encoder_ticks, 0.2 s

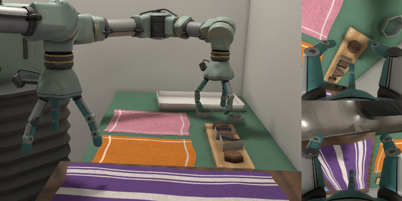R joints 104 29 -98 112 -110 102 139, 441 -99 132, 0 0 -100, 0 100 0, 142, tips 0 -82 147, 71 41 147, -71 41 147. L joints 99 75 -99 88 -123 109 76, 445 530 86, 0 0 -100, -13 99 0, 87, tips 0 52 146, 45 -26 147, -44 -26 147. Torso joints 284. Base. Camera 1138 -652 433, -61 75 -24, 77 64 3
3236,2383,937,3318,791,3214,3628,142,0,-82,147,71,41,147,-71,41,147,3178,2901,920,3052,650,3288,2909,87,0,52,146,45,-26,147,-44,-26,147,284,0,0,2048

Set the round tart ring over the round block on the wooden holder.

3236,2383,937,3317,791,3214,3628,142,0,-82,147,71,41,147,-71,41,147,3196,3010,913,3056,622,3311,2794,88,0,52,146,45,-26,146,-45,-26,147,284,0,0,2048
